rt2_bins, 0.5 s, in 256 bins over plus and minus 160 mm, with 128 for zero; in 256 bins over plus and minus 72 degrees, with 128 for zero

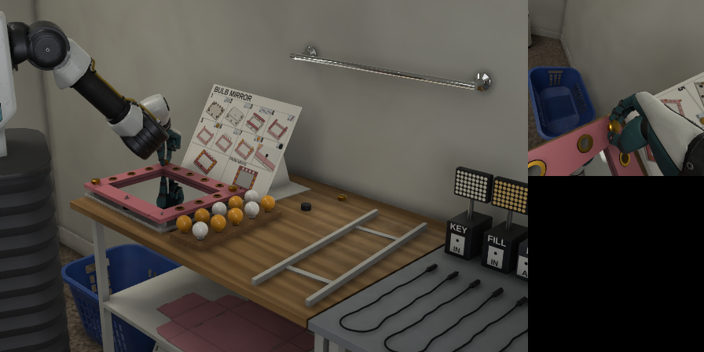R 450 -533 57, 0 0 -100, 88 -48 0, 18, tips 13 31 124, 24 62 125, 5 65 125, -10 41 58, -22 41 53. Base. Camera -1706 -84 779, 88 -32 -34, -35 -94 -1

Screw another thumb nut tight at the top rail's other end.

0 128 128 128 128 129 97 247 128 128 128 128 128 128 128 128 128 128 129 127 128 129 126 128 128 128
